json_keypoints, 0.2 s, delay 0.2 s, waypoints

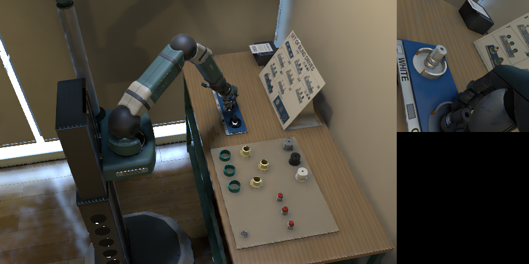R 548 393 47, 0 0 -100, 79 61 0, 18, tips 15 29 124, 24 61 125, 7 63 125. Base. Camera 120 -1072 1434, 13 68 -72, 98 -20 -1
{"arm": {"points": [547.4, 392.6, 166.6, 532.6, 381.3, 46.6, 562.8, 404.4, 46.7], "thumb": [15.2, 29.1, 124.4], "index": [23.7, 61.1, 125.5], "middle": [6.6, 63.0, 124.6]}, "base": [0.0, 0.0, 0.000]}

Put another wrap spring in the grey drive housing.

{"arm": {"points": [547.1, 392.6, 180.2, 527.8, 377.6, 60.1, 567.2, 407.7, 60.3], "thumb": [14.9, 21.5, 124.6], "index": [23.6, 69.6, 125.7], "middle": [6.6, 70.5, 125.1]}, "base": [0.2, 0.0, 0.001]}
